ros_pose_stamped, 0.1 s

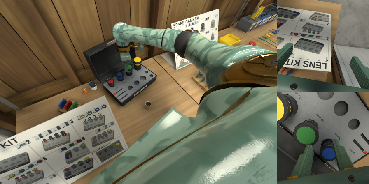R 540 -351 935, 1 -1 -100, -88 48 -1, 38. L 363 267 1127, -1 1 -100, 30 95 1, 110. Base. Head -42 55. Camera 95 -49 1443, 43 -38 -82, -67 -74 0
right_pose: {position: {x: 0.5398, y: -0.3513, z: 0.9349}, orientation: {x: -0.509, y: 0.861, z: -0.004, w: 0.002}}
right_gripper: {position: 0.0379}
left_pose: {position: {x: 0.3631, y: 0.2674, z: 1.1271}, orientation: {x: -0.151, y: -0.989, z: -0.003, w: 0.003}}
left_gripper: {position: 0.1100}
base: {forward: 0.0000, left: 0.0000, turn_left: 0.000}
head: {pan: -0.734, tilt: 0.959}

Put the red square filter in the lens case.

right_pose: {position: {x: 0.5109, y: -0.3018, z: 0.9434}, orientation: {x: -0.670, y: 0.742, z: -0.001, w: -0.003}}
right_gripper: {position: 0.0279}
left_pose: {position: {x: 0.3626, y: 0.2676, z: 1.1271}, orientation: {x: -0.151, y: -0.989, z: -0.003, w: 0.003}}
head: {pan: -0.732, tilt: 0.958}
